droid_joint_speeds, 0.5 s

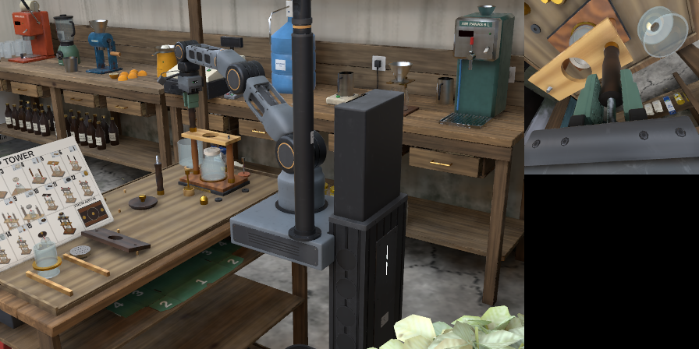R joints 15 48 40 0 92 99, 631 -157 304, 0 0 -100, 91 -41 0, 24. Torso joints 537. Base. Camera -904 1451 833, 57 -75 -34, -80 -60 -4

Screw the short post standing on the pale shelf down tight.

[0.00, 0.00, 0.01, 0.00, 0.00, 2.04, 1.00, 0.000, 0.000, 0.000, 0.000]
